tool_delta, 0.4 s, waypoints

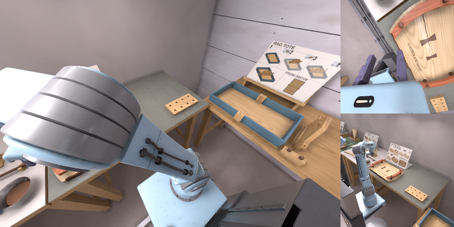R -457 372 174, -33 94 -12, -33 0 94, 50. Base. Camera 616, 0 75 66, 100 0 0

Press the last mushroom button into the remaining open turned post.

done
